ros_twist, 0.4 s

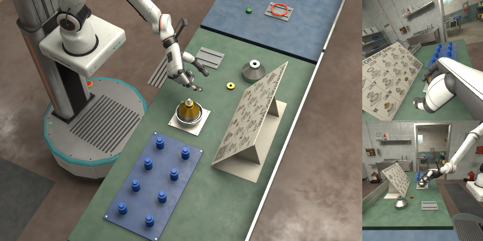R 685 72 134, 78 21 -59, 25 -97 -1, 39, tips 21 25 177, 21 108 178, 9 63 102, -14 57 89, -30 56 82. Base. Camera 1324 -981 1671, -32 45 -83, 83 55 -2

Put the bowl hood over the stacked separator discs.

twist: {linear: {x: 0.088, y: 0.221, z: -0.024}, angular: {x: 0.02, y: -0.04, z: 0.62}}
gripper: {position: 0.040}
thumb: {thumb_x: 0.000, thumb_y: 0.000, thumb_z: 0.000}
index: {index_x: 0.000, index_y: 0.000, index_z: 0.000}
middle: {middle_x: 0.000, middle_y: 0.000, middle_z: 0.000}
ring: {ring_x: 0.000, ring_y: 0.000, ring_z: 0.009}
little: {little_x: 0.002, little_y: -0.005, little_z: 0.010}
cmd_vel: {linear: {x: 0.000, y: 0.000}, angular: {z: 0.000}}
